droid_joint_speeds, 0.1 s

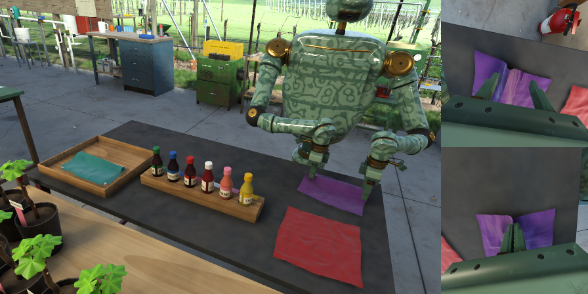R joints 42 11 -73 100 83 -123 38, 328 5 46, -1 1 -100, -99 15 1, 2. L joints 23 31 -38 110 84 -130 -8, 375 202 50, -1 0 -100, 99 -15 -1, 65. Torso joints 391. Base. Camera 1352 -101 666, -84 -25 -48, -31 95 5

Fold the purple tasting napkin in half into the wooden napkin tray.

[0.00, 0.00, 0.00, 0.00, 0.00, 0.00, 0.00, 1.00, -0.19, -0.05, -0.02, -0.12, -0.40, 0.35, -0.29, 0.47, 0.000, 0.000, 0.000, 0.00]
